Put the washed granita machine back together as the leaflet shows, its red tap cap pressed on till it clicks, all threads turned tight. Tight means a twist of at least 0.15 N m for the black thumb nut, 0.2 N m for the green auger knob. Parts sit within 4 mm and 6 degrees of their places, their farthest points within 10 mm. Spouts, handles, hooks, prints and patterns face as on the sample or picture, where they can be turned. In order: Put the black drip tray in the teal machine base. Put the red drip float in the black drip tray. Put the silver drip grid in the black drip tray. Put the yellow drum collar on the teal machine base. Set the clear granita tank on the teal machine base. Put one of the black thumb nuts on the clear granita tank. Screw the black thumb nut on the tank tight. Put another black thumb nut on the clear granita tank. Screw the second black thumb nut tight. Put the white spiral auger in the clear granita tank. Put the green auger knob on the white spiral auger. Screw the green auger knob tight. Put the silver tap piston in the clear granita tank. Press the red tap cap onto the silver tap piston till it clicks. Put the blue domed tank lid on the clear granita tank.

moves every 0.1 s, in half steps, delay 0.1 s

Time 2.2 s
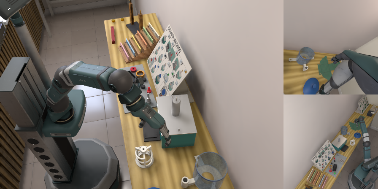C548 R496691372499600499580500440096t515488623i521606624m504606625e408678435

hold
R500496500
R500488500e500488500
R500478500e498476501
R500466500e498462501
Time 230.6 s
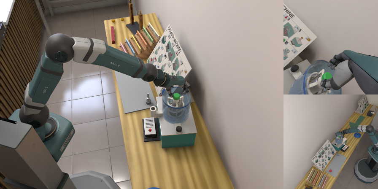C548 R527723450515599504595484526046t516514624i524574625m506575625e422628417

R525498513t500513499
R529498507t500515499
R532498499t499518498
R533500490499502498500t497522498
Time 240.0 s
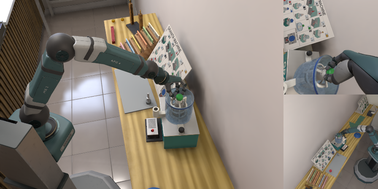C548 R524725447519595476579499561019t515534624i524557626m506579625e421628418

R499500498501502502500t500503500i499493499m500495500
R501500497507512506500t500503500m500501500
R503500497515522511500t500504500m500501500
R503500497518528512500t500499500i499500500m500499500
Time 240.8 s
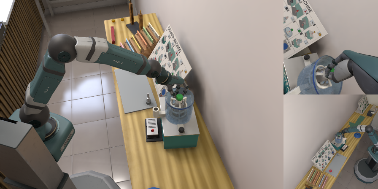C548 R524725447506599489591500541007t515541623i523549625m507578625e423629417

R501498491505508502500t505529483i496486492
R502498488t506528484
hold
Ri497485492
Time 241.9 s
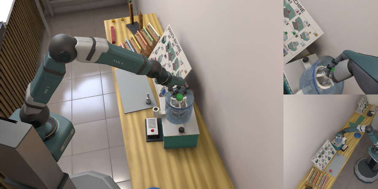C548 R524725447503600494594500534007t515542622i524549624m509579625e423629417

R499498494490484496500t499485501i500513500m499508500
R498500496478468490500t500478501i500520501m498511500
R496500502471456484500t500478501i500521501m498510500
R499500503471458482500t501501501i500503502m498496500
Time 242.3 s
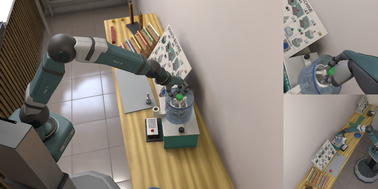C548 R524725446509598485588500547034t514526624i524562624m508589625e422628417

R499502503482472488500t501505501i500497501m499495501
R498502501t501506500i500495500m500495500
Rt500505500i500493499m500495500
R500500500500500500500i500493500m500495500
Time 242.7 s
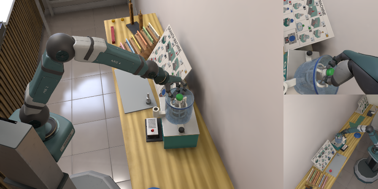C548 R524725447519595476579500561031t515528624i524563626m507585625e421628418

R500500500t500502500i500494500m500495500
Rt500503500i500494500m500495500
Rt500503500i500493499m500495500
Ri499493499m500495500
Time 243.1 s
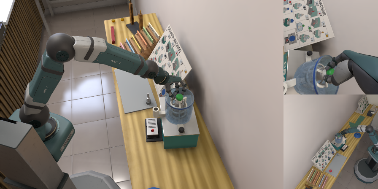C548 R524725447519595476579500561021t515531624i525556626m506579625e421628418

Rt500503500m500499500
R499500498501502502500t500504500i499497500
R501500497509512505500
R503500497515522511500t500504500
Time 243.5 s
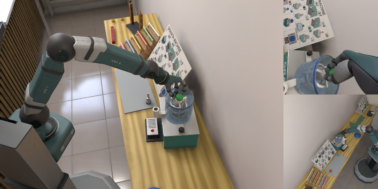C548 R524725447518596477580500560015t515535624i524551626m507578626e421628418

R503500497518528512500t500504500
R505498496520530511500t500504500m500499500
R504498494519530509500t500504500
R501500493519528509500t500504500m499499500
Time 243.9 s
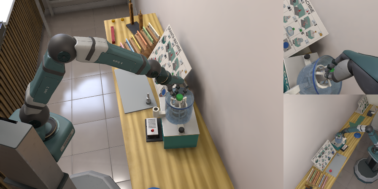C548 R524725447507599487590500544012t515539625i523550626m507580626e422628417

R499500494513520505500t500506498i499496499m499496499
R500500496t502519492i497489496m499488497
Rt504531483i495483492m499481494
Rt505533480i495481490m499479493
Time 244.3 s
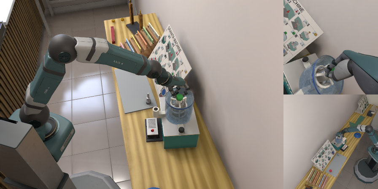C548 R524725447502600494594500533008t515542624i523549625m507580625e423629417

Rt505533481i494482491m499479494
hold
hold
Rt503517492i497492496m500489498
R502496495t500500499i499501500m500499500
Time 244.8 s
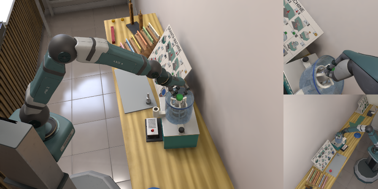C548 R524725447503600494594500533005t514544623i524546624m506580625e423629417

Rt500498500i500504501m500502500
R500496496497496499500t500497500i500505500m500504500
R499496498487482495500t500485501i500513500m500510500
R498498501478466490500t500477500i501518500m500514499
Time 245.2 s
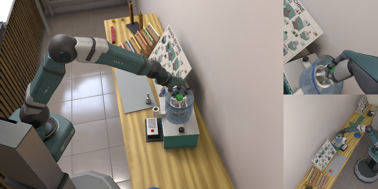C548 R524725447503600493594500535012t515540623i524551625m506583625e423629417

R497500503471458484500t500478500i500522500m500508499
R497500503471458482500t500503501i501504502m500495500
R498502501482472488500t500505501i499497501m500494501
R498502501i499495500m500495500
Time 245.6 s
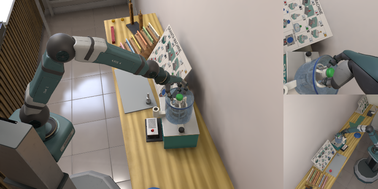C548 R524725446518596477580499560040t515524625i525567626m507590625e421628418

Rt500507499i499492499m500495500
R500500500500500500500t500505500m500495500
Rm500495500
Rt500503500i500494500m500495500
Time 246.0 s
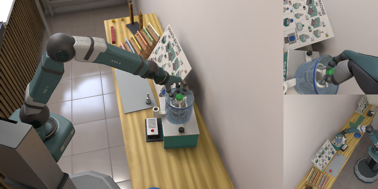C548 R524725447519595476579500561025t515532625i524559626m506583625e421628418

R500500500t500505500i500494500m500495500
Ri500493499m500495500
Rt500505500i499493499m500495500
R499500498501502502500t500505500m500495500
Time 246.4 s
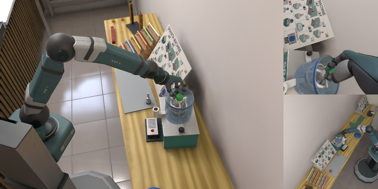C548 R524725447519595476579500561015t515536625i524554626m506578625e421628418

R501500497507512506500t500505500m500501500
R503500497515522511500t500507497i499497498m500496499
R503500497518528512500t502520491i498491496m499489497
R505500496520530511500t504531483i496485492m499480494
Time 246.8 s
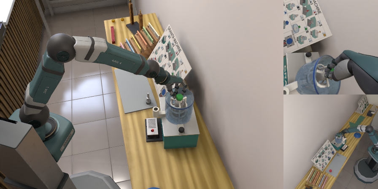C548 R524725447512598481585500553010t515540625i523549625m507579625e422628418

R504500494519530509500t505533481i495484492m499480494
R502498490518528507500
R503498488513520505500
hold
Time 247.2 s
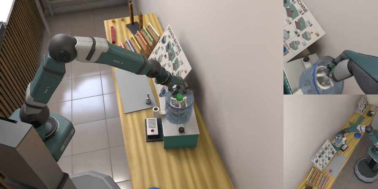C548 R524725448504600493593499536002t515545622i524548624m508577624e423629417

hold
Rm497481495
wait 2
Rt503515493i497493497m499490498
Rt500499500i500499500m501500500
R502496484t500498500i500502500m501502500
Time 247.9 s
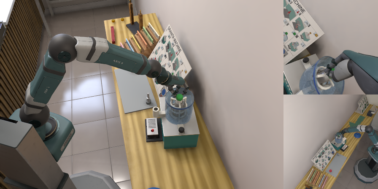C548 R524725448503600494594499534002t515546622i524548624m507576625e423629417

R501498487498500501500t500496500i500503499m500504500
R499498492488484497500t499485501i501514500m499509500
R498500496478466490500t499477501i501520501m498512500
R496500502471458484500t499476501i501518501m497512500
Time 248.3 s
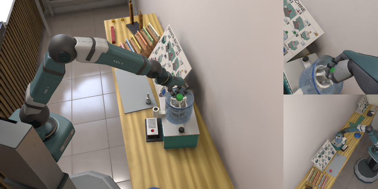C548 R524725447504600491593500538014t515539623i525552624m509583625e423628417

R497502503471458484500t500501501i499501501m498496500
R498502501482472488500t501505500i498495500m499495500
R498502501t501507500i498495500m500495500
Rt500505500i499494500m500495500
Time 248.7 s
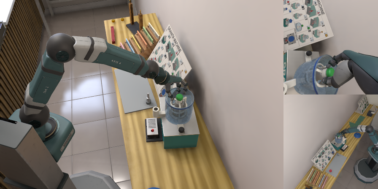C548 R524725446519595476579500561032t515528624i524563626m506586625e421628418

Rt500502500
Ri500494500m500495500
Rt500503500i500493499m500495500
Ri500493499m500495500
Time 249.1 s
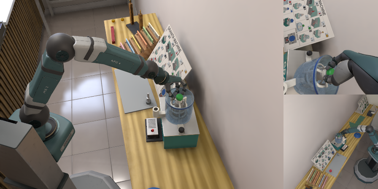C548 R524725447519595476579499562026t515530624i524559626m506582625e421628418

Ri500493499m500495500
Rt500503500m500495500
R500500500501502502500t500503500m500501500
R501500497507512506500t500503500m500501500
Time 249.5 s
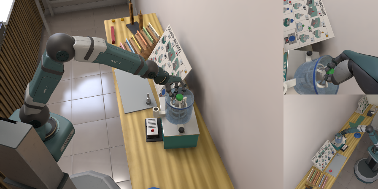C548 R524725447519595476579499561016t515533624i524551625m506577625e421628418

R503500497515522511500t500503500
R503498497520530511500t500504500
R503498497520530511500
R502498495520530511500t500504500
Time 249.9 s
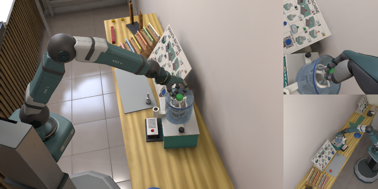C548 R524725447511598483586499550014t515536624i524551625m506580625e422628418

R502500495519528509500t500504500m500499500
R500500496510518504500m500499500
R500500496t500504500m500499500
R501500497500502500500t501512495i498495498m500492498
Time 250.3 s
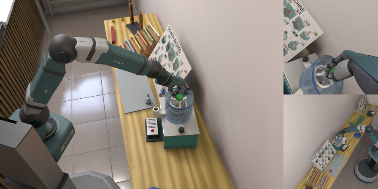C548 R524725447502600494594500534011t516540625i524551625m507581626e423629417

R501500497t503525487i496488494m499485496
R501500497500500500500t504534480i495483492m499479494
Rt504532481i495484492
Rt505531482
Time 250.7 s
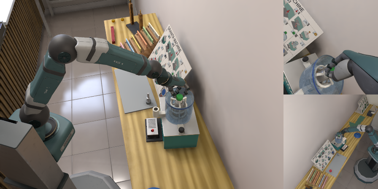C548 R524725447502600494594500533007t515544623i523549624m507580625e423629417

Ri496484492
Rt504523488i497488494m500485496
Rt501508496i498496498m500495499
R501496497t500499500i499502500m500501500
R501496497t499497500i498505501m500503500
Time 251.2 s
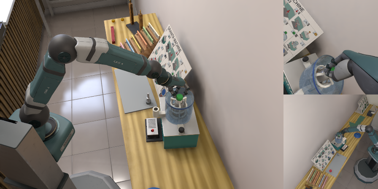C548 R524725447502600494594500533007t515543623i525547624m507581625e423629417

R501496497497496499500t499496500i499506500m500505500
R499496498489482494500t500480501i501519501m500512500
R499498503477466488500t500477500i501519501
R499500503471456484500t500481501i501520501m500504500
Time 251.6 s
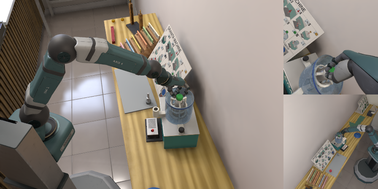C548 R524725446504600491593500538018t515537623i524553624m507587625e422628417

R497502503471458484500t500505500i499501501m500495500
R497502503482472488500t500506500i499497500m500495500
Rt500507500i499496500m500495500
Rt500504500i500494500m500495500
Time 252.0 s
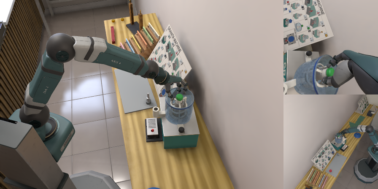C548 R524725446519595476579500561035t515527624i524566625m507588625e421628418

Rt500502500m500495500
Rt500502500m500495500
Rt500503500i500494500m500495500
Ri500494499m500495500
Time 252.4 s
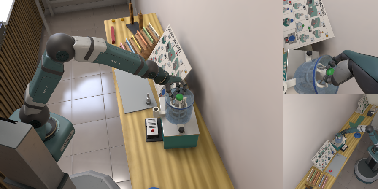C548 R524725447519595476579499561028t515530624i524562626m507583625e421628418

Ri500494499m500495500
Rt500503500i500493499m500495500
R500500500501502502500t500503500m500495500
R501500497507512506500t500503500i499495500m499500500
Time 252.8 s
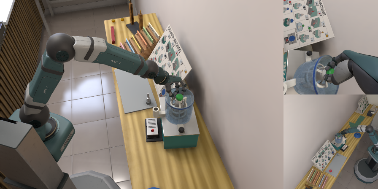C548 R524725447519595476579499561020t515532624i524556625m507578625e421628418

R503500497515522511500t500503500i499496500m500501500
R502500495518528512500t500503500
R502498495520530511500t500504500
R502498495520530511500t500504500
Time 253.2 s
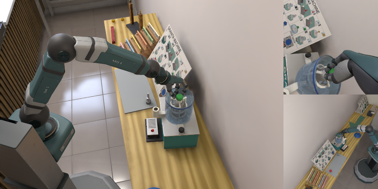C548 R524725447511598483586500551015t515536624i524551626m507579625e422628418

R502500495519530509500t500504500m499499500
R501500493513520505500t500504500
R500500496t500504500m499499500
Rt501512495i498494497m500492498
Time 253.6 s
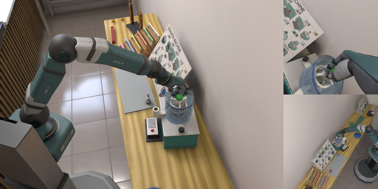C548 R524725447502600494594500533011t515540625i524550626m507581626e423629417

Rt503525488i496487494m499485496
Rt505534480i495482491m499479494
hold
Ri496482491
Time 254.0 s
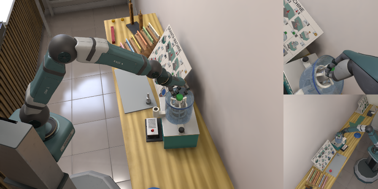C548 R524725447502600494594500533007t515543623i522549625m506580625e423629417

hold
Rt504524487i497487494m500485496
Rt501509496i499496498m500495499
R502496495t500499500i501501500m500501500
Rt501497500i502503500m500503500
R500496496497496499500t500496500i501506501m500505500
R499496498489482494500t500482501i501522502m500513500
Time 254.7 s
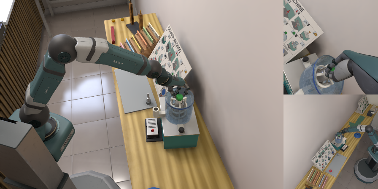C548 R524725447502600494594500533010t515541623i523550625m506582625e423629417

R501498502477466488500t500481501i502525501m500513500
R499500503471456484500t501484501i502524500m500506500
R499502503471458484500t501506500i500498500m500495500
R497502503482472488500t501507500i499494500m500495500
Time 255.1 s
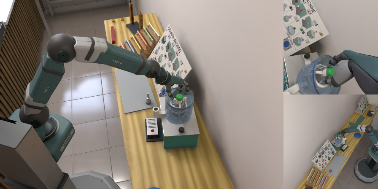C548 R524725446512598482586499551045t515524624i525572626m506595625e422628417

Rt500507500i499494500m500495500
Rt500504500i500492499m500495500
hold
Rm500495500
